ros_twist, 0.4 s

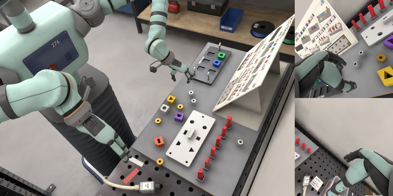R 525 -111 367, 0 0 -100, 100 0 0, 81, tips 13 -10 103, 18 89 104, 3 89 105. L 391 346 102, 0 1 -100, -90 -43 0, 49, tips 13 -9 105, 18 -70 105, 3 -70 105. Base. Camera 823 -190 866, -51 38 -78, 75 64 -18

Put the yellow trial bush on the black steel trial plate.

right_twist: {linear: {x: 0.000, y: -0.002, z: 0.000}, angular: {x: 0.00, y: 0.00, z: 0.00}}
right_gripper: {position: 0.081}
right_thumb: {thumb_x: 0.000, thumb_y: 0.000, thumb_z: 0.000}
right_index: {index_x: 0.000, index_y: 0.000, index_z: 0.000}
right_middle: {middle_x: 0.000, middle_y: 0.000, middle_z: 0.000}
left_twist: {linear: {x: -0.023, y: -0.166, z: -0.030}, angular: {x: -0.01, y: 0.00, z: -0.71}}
left_gripper: {position: 0.049}
left_thumb: {thumb_x: 0.000, thumb_y: 0.000, thumb_z: 0.000}
left_index: {index_x: 0.000, index_y: 0.000, index_z: 0.000}
left_middle: {middle_x: 0.000, middle_y: 0.000, middle_z: 0.000}
cmd_vel: {linear: {x: 0.000, y: 0.000}, angular: {z: 0.000}}
